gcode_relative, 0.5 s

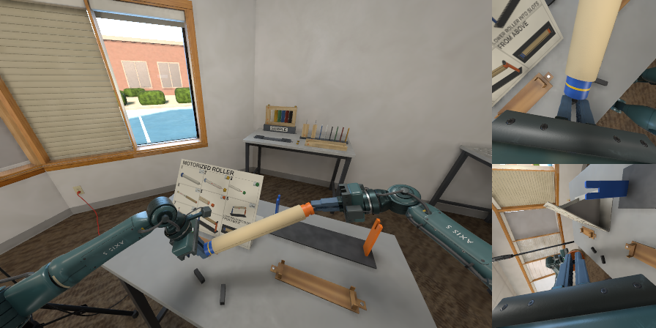R 543 -140 261, 14 93 -35, 6 -36 -93, 6. L 435 198 119, 16 -36 -92, -95 -31 -5, 10. Base. Camera 120 14 608, 88 14 -45, 15 -99 0

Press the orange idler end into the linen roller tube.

T1 G91 G1 X-3.6 Y15.9 Z-6.0 A0.0 B0.0 C0.5 S0.3
T2 G91 G1 X0.5 Y-2.0 Z1.2 A0.0 B0.0 C0.0 S0.0
